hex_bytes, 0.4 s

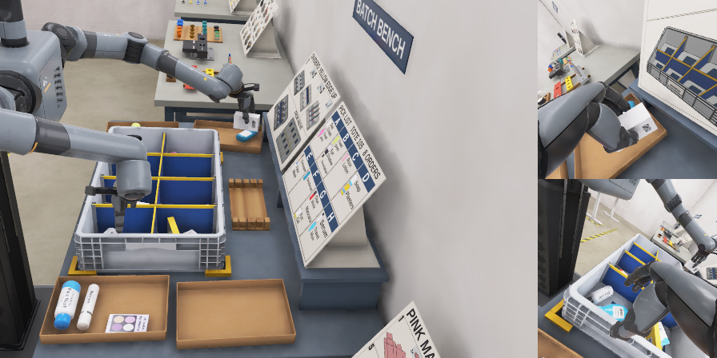R -304 802 1073, -16 99 6, -20 -9 98, 73, tips 16 2 124, 28 91 125, 6 91 125, -17 91 121. L -2 829 1763, 18 98 -4, -19 0 -98, 28, tips 16 -25 123, 26 -69 124, 6 -69 124, -15 -69 121. Base. Camera 972, 5 52 85, 100 -9 0

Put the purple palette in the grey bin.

8366D07C876C778A683DA80080080080080080080080080080080080079E8FE6C17D38008F4DDD800800800800800800800800800800800800801800804
